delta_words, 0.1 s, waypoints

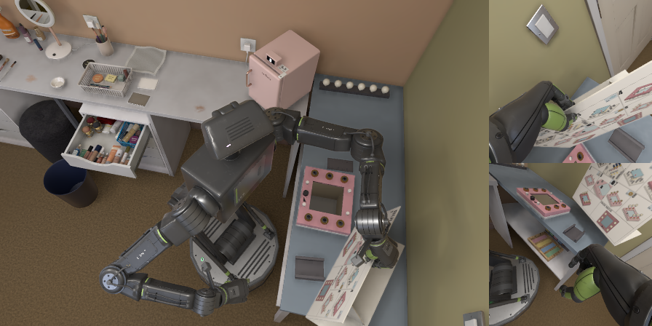R -27 1322 237, -2 96 27, 98 -3 18, 26, tips 15 18 124, 15 75 126, 6 43 74, -10 40 66, -21 39 59. L 388 1068 257, -11 99 8, -85 -13 51, 0, tips 14 -38 124, 23 -50 125, 4 -51 123, -10 -43 56, -22 -42 51. Base. Camera 1441, 0 87 49, 100 0 0

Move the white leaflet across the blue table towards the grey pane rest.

R away 1 tipaway 0 open 1t500500500i500500500m500500500r500500500l499500500 L right 5 down 23 near 5t506470486i496516492m501513492r501501500l501500500
